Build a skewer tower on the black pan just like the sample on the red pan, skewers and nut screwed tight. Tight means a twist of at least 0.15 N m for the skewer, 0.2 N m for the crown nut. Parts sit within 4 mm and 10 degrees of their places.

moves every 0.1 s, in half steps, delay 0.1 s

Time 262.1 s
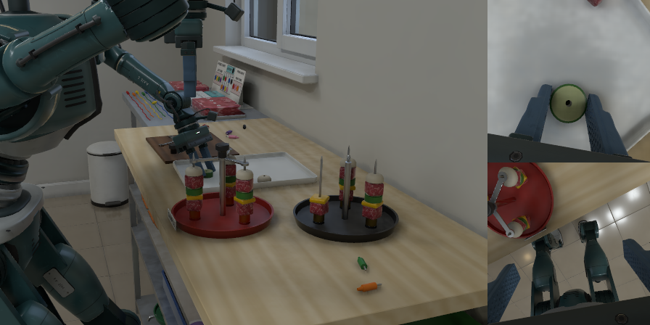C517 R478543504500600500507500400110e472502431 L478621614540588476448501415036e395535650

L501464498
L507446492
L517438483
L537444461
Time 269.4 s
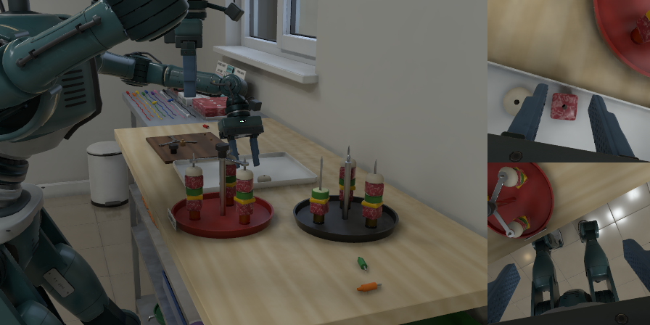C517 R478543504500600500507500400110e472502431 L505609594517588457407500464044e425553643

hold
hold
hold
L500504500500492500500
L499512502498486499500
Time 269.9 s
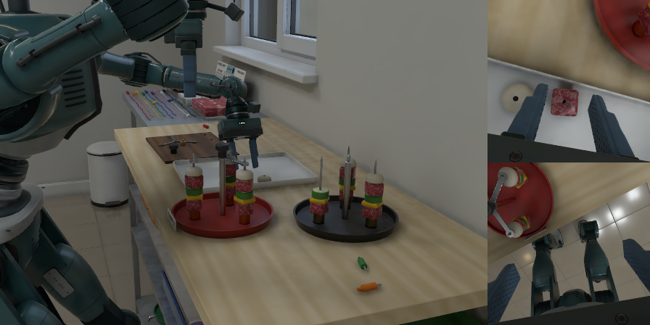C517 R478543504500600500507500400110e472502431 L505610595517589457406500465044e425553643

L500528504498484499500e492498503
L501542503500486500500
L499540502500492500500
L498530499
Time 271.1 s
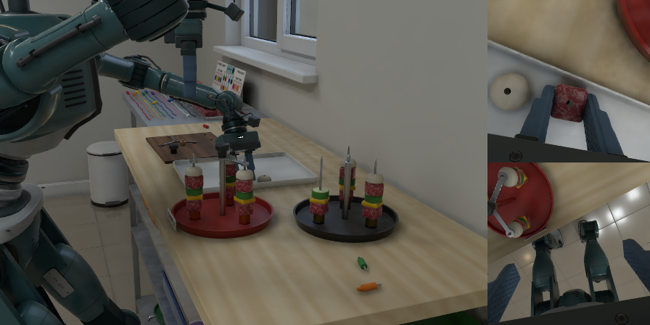C517 R478543504500600500507500400110e472502431 L505620595522588458411500454030e424555643

hold
L500484500
L500466500
L504446495
L510438485
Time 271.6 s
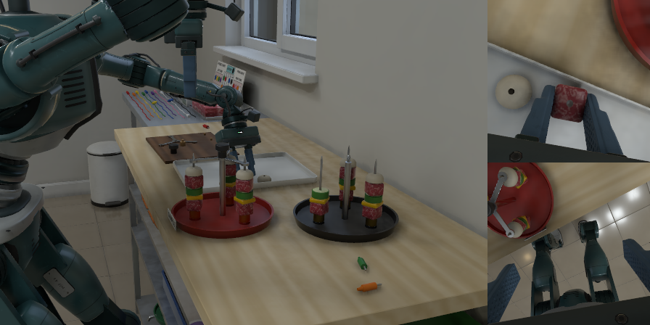C517 R478543504500600500507500400110e472502431 L505615595522588458411500454030e423554644

L527438463
L542442441
L550444427
L551446423
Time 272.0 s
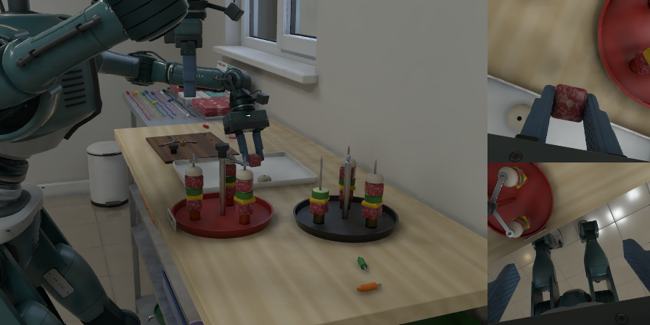C517 R478543504500600500507500400110e472502431 L511602586522588458411500454030e429553642

L553446424
L553446424
L551446423
L551448423
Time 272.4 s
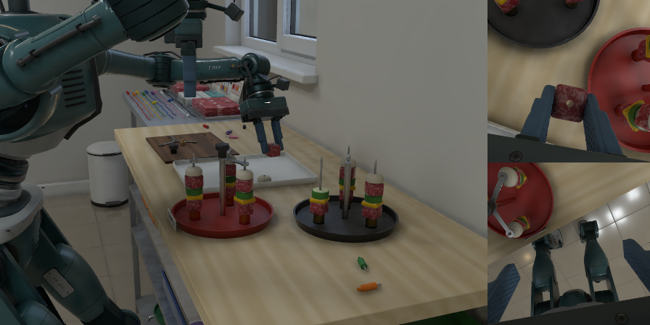C517 R478543504500600500507500400110e472502431 L524589567521588458411499454030e449551629

L554452422501500498500
L554458420
L555466418
L554474422
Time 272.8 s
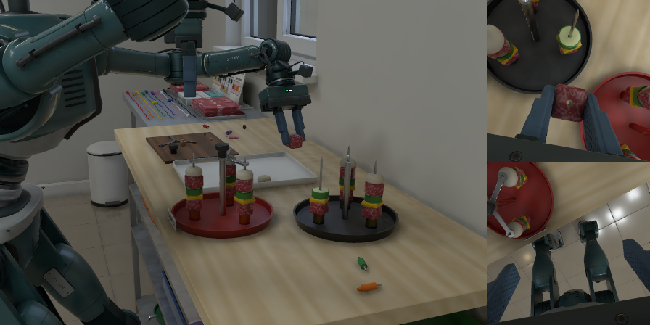C517 R478543504500600500507500400110e472502431 L534580552521588458411500454030e459548619

L541484439
L526492461
L514498482
hold
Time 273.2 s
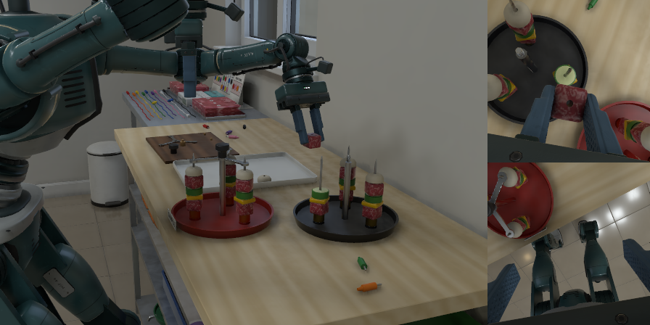C517 R478543504500600500507500400110e472502431 L541577540521588458411500454030e468545604

hold
hold
hold
L506500490
L514500475
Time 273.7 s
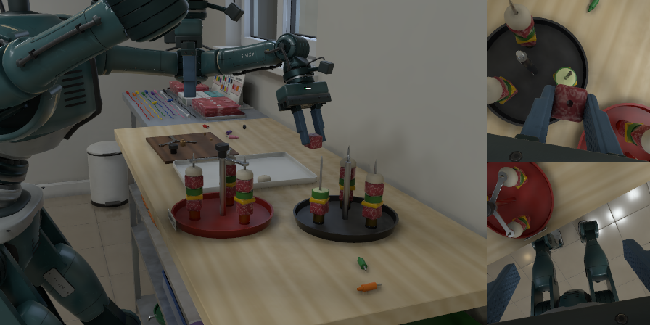C517 R478543504500600500507500400110e472502431 L542577540522588458411500454030e468545604

L520502465
L520504465
L513512477
L505518491
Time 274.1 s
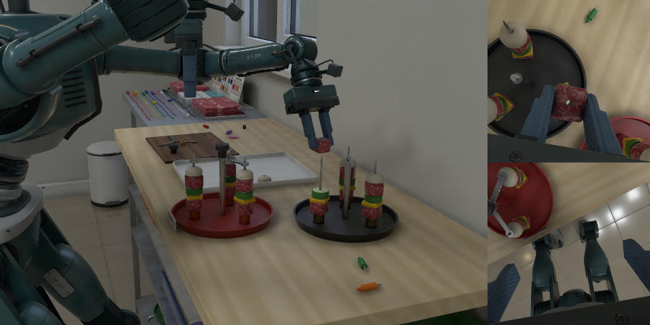C517 R478543504500600500507500400110e472502431 L545578533521588458411500454030e471544597

L501524498
L500528500
L500544500
L500558500
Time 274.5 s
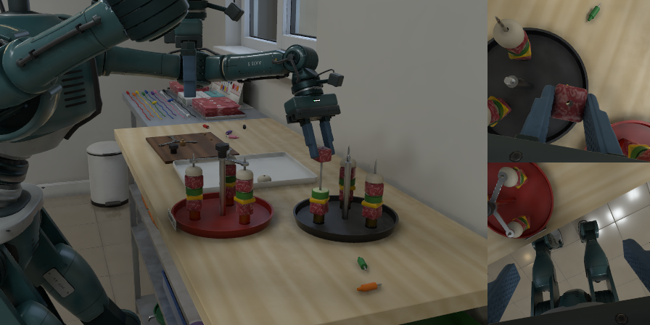C517 R478543504500600500507500400110e472502431 L546584533522588458411500454030e471546596

L500564500
L500560500
L500544500
L500526500
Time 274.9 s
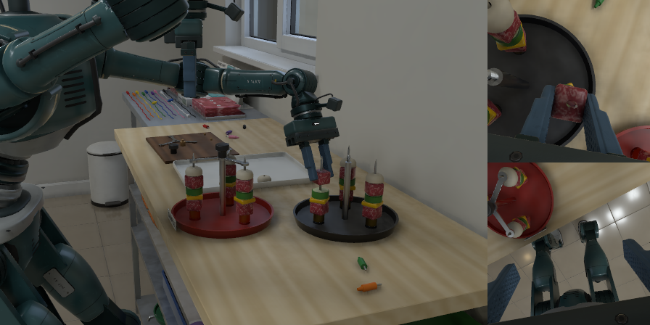C517 R478543504500600500507500400110e472502431 L546597533522588458411500454030e470552596

L500512500
hold
hold
hold
L500498500500500500512
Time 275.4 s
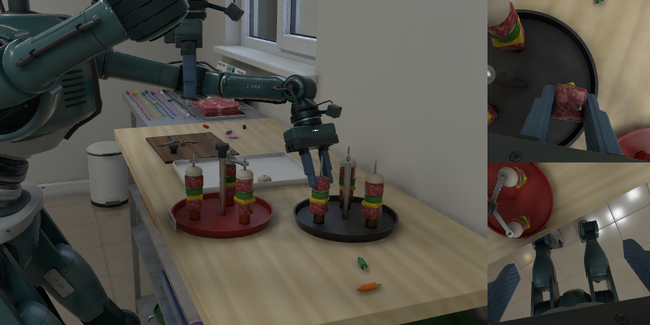C517 R478543504500600500507500400110e472502431 L546599533522588458411500454030e470554595

hold
L500500500
hold
L499492502
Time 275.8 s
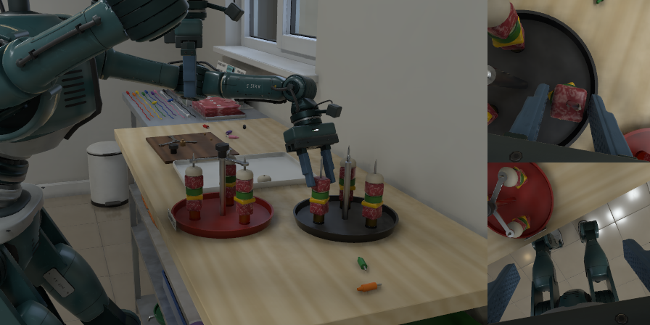C517 R478543504500600500507500400110e472502431 L546599533522588458411500454042e470554595

L499478504
L497454507
L492430514
L485424533
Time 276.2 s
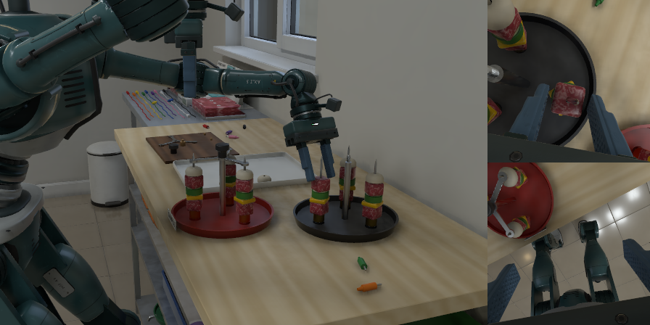C517 R478543504500600500507500400110e472502431 L545594533522588458411500454042e470552597

L475444555
L469478574500500500508
L466512583
L464532587
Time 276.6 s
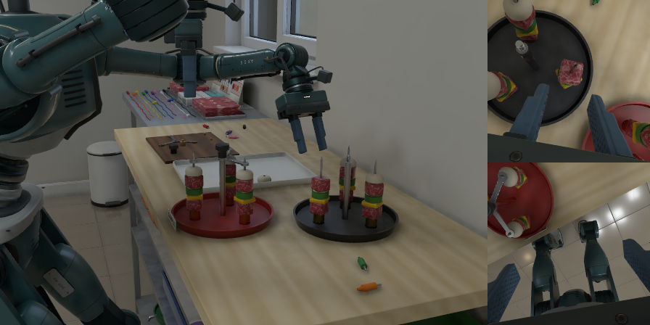C517 R478543504500600501507501400110e472502431 L541583544522588458411501454044e466548608

L464536589499500502500
L464536589
L464538589
L464536589501498503500
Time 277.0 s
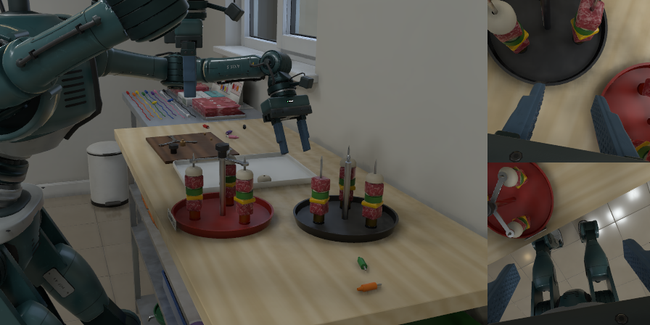C517 R478543504500600501507501400110e472502431 L533590563522588458411500454050e455552622

L465536590
L465538590
L464540587
L466542583
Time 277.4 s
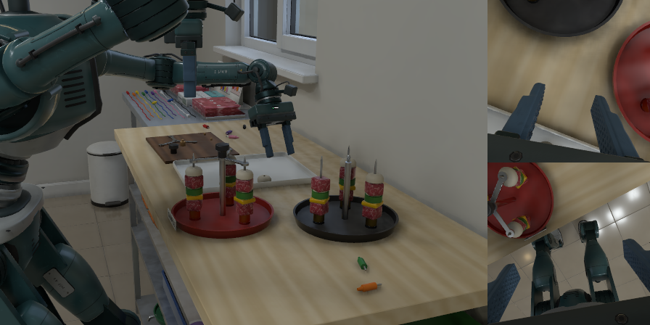C517 R478543504500600501507501400110e472502431 L525598583522588459412500453050e443554633

L469546576500498500500
L474546561
L484536541
L492522521
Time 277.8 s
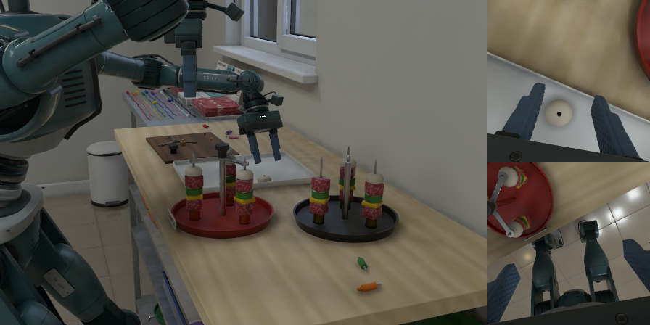C517 R478543504500600501507500400110e472502431 L519607599523588459412500452050e433555639

L497510507
hold
hold
hold
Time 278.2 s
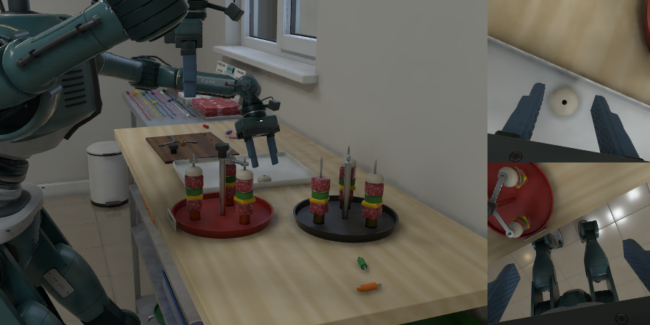C517 R478543504500600500507500400110e472502431 L518610601523588459412500452050e432556639

L499512502
L499526502
L499540502
L499546502
L499538502
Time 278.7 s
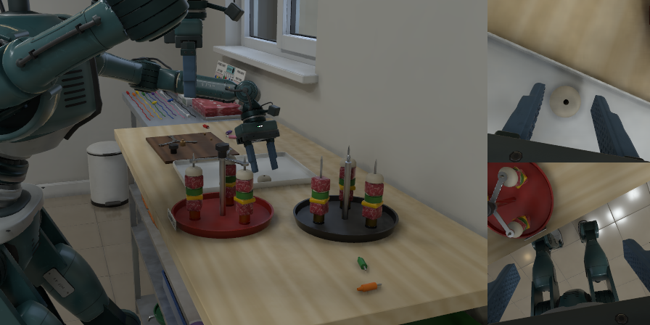C517 R478543504500600500507500400110e472502431 L518615602522588459412500452050e432557639

L498526499
L500512500
hold
hold
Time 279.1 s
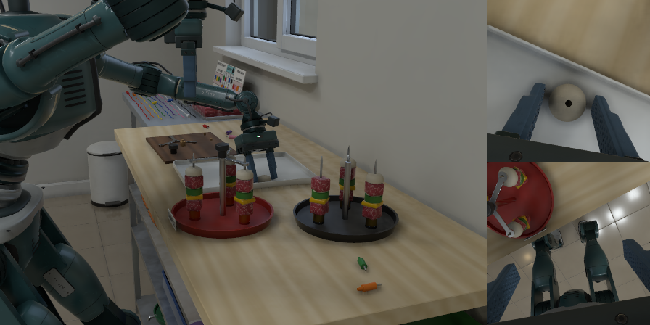C517 R478543504500600500507500400110e472502431 L518621602522588459412500452050e432559638

L500500500500500500483
hold
hold
hold
hold
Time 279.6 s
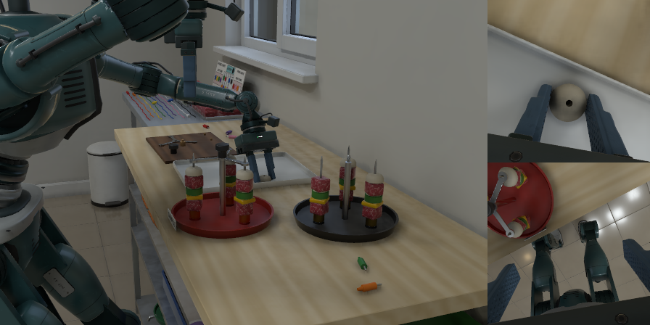C517 R478543504500600500507500400110e472502431 L518621602523588459412500452036e432560638

hold
L500484500
L500466500e499480508
L502448494
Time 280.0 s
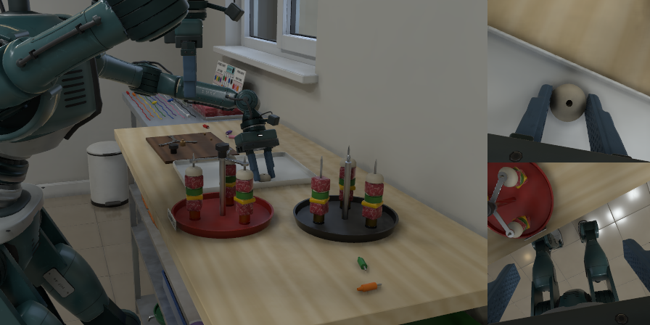C517 R478543504500600500507500400110e472502431 L518619602522588459412500452036e432559638

L506438485
L516438459
L527440435
L534444419500502500500
